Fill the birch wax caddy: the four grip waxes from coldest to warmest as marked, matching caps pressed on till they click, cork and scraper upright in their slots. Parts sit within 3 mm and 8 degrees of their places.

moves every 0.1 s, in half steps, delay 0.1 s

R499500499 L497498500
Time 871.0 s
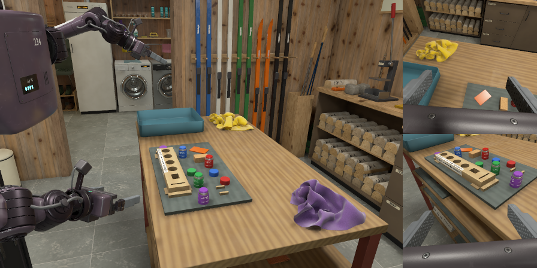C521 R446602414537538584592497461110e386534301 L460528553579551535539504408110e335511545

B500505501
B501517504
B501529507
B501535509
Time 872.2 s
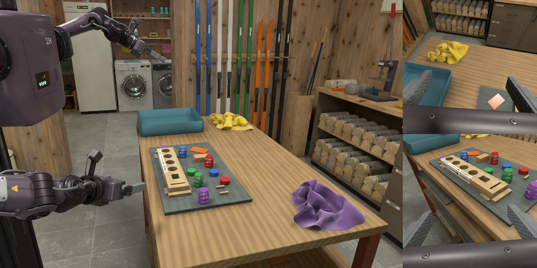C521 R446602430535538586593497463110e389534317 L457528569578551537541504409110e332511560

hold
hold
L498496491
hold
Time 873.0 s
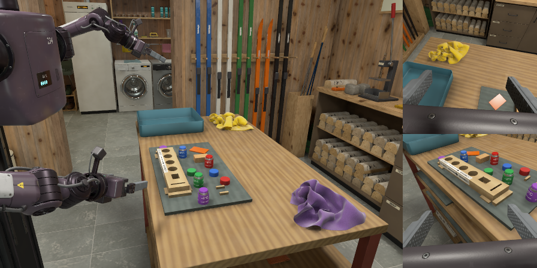C521 R449603434536539585592497462110e390538319 L456528571578551537541504409110e332511560

R560510543496506504481
R570512550493508504500 L499498499
R574512554493508504485
R574512554494508505500
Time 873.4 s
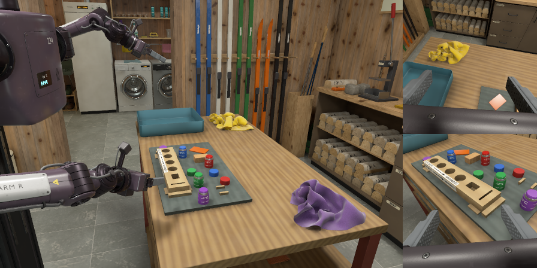C521 R465606445539544581590498457081e398553328 L457528571578551537541504409110e332511560

R575512553494510505490
R575512553493510504500
R574512554493508504491
R575512553493508504500
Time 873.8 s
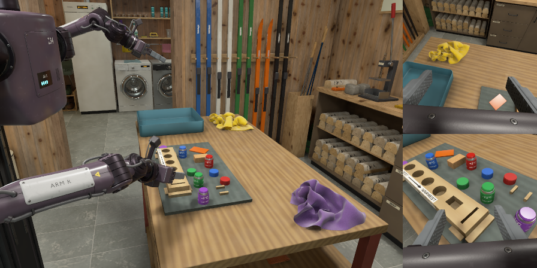C521 R480609456542549576588499452064e407562339 L457528571578551537541504409110e332511560

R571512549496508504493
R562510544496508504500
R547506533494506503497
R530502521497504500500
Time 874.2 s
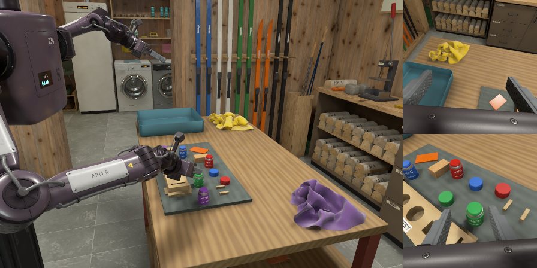C521 R497611468545554571585500447052e420567357 L457528572578551537541503409110e332511560

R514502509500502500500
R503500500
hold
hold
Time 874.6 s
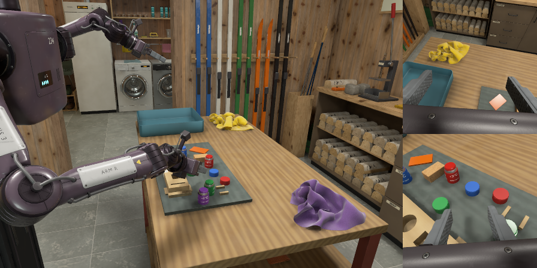C521 R499612470545554571584500446052e422567359 L457528571578551537541504409110e332511560

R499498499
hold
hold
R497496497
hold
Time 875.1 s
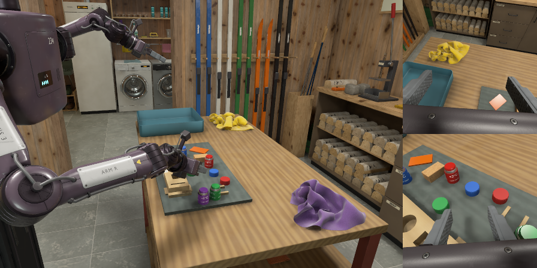C521 R499612470545554571584500446052e422567359 L457528572578551537541503409110e332511560

hold
hold
R502500493499506501500
R506498486499510501500
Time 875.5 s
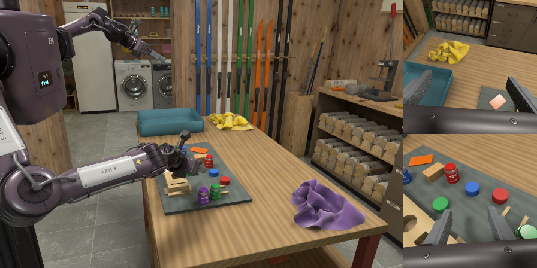C521 R499612469546554570583500445052e422567359 L457528571578551537541503409110e332511560

R514498477499516501500
R523498466497524503500
R527498459496530504500
R530498456496534504500
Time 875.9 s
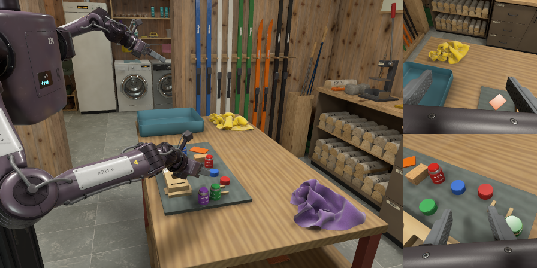C521 R503611464555556562575500433052e420568358 L457528571578551537541503409110e332511560

R529500455496536504500
R529500457497534503500
R529506460497530503500
R526516469497526503500
